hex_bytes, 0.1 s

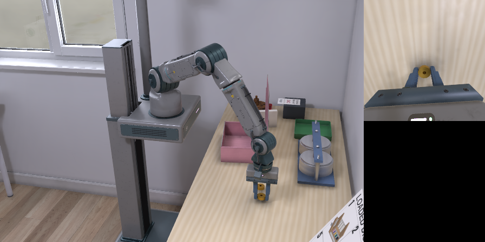R 254 934 1277, 0 100 0, -96 0 27, 31. Base. Camera 958, -2 43 90, 100 5 0

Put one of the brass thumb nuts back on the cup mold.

74B78275B800800800FFF800800800
